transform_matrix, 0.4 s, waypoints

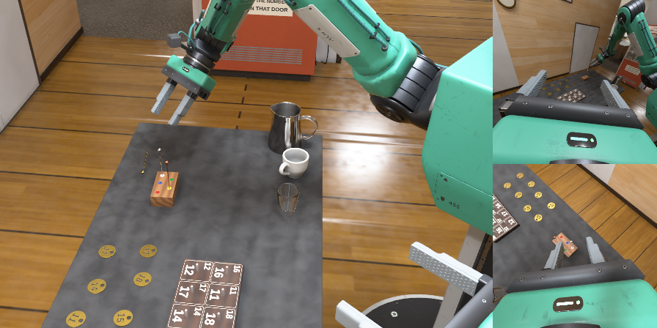R 352 -658 180, 70 -6 -71, 4 -99 12, 46. L 611 24 406, -7 -100 -7, -100 7 -3, 110. Camera 966 166 830, -57 -54 -61, -69 72 1
right matrix: 0.712 0.041 0.701 0.352 0.116 -0.991 -0.060 -0.658 0.692 0.124 -0.711 0.180; gripper: 0.046
left matrix: -0.038 -0.997 -0.069 0.611 -0.069 0.072 -0.995 0.024 0.997 -0.033 -0.072 0.406; gripper: 0.110

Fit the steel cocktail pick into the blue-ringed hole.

right matrix: 0.711 0.045 0.702 0.356 0.121 -0.991 -0.059 -0.656 0.693 0.127 -0.710 0.165; gripper: 0.020
left matrix: -0.039 -0.997 -0.069 0.611 -0.068 0.072 -0.995 0.024 0.997 -0.034 -0.071 0.406
